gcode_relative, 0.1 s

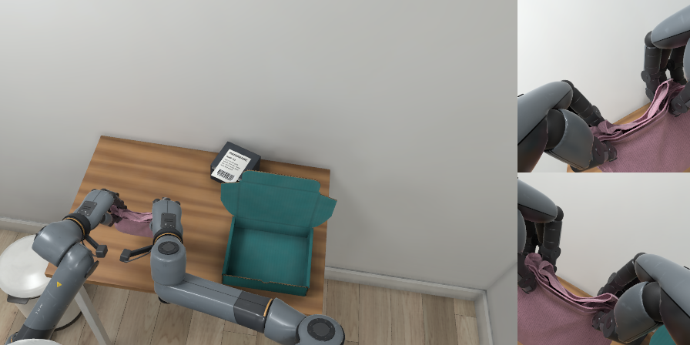R 583 77 214, 37 31 -88, 88 18 43, 3, tips 17 39 123, 24 58 124, 6 58 125, -13 52 121. L 571 173 213, 42 -20 -88, -90 -5 -42, 2, tips 16 -34 125, 24 -53 126, 6 -52 125, -13 -48 121. Base. Camera -11 -246 1323, 58 9 -81, 25 -97 8

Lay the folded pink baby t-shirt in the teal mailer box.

T1 G91 G1 X2.3 Y-6.8 Z2.0 A0.0 B0.0 C0.0 S0.0
T2 G91 G1 X3.2 Y-6.9 Z2.2 A0.0 B0.0 C0.0 S0.0
